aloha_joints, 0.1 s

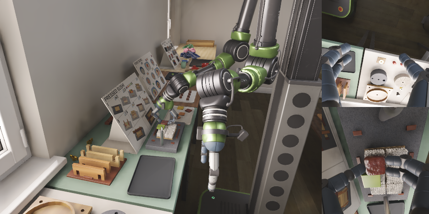R joints -38 4 69 -33 -44 -125, 449 12 848, 0 0 -100, -100 -2 0, 32, tips 0 -25 129, 12 24 130, -12 25 130. L joints 63 -15 116 -24 -69 -142, 196 541 1012, 0 0 -100, -16 99 0, 92, tips 0 55 145, 12 -54 147, -12 -54 146. Torso joints 838. Base. Camera 198 1061 1428, 23 -88 -41, -97 -25 0
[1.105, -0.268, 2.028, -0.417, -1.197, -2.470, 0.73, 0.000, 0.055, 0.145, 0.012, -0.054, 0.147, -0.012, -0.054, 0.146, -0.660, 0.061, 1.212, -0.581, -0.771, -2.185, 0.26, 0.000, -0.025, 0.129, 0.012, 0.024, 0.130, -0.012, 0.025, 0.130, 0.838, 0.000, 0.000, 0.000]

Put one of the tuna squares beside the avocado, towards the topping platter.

[1.105, -0.268, 2.028, -0.417, -1.197, -2.470, 0.73, 0.000, 0.055, 0.145, 0.012, -0.053, 0.147, -0.012, -0.053, 0.146, -0.659, 0.067, 1.191, -0.591, -0.758, -2.173, 0.14, 0.000, -0.020, 0.127, 0.012, 0.021, 0.129, -0.012, 0.020, 0.129, 0.838, 0.000, 0.000, 0.000]
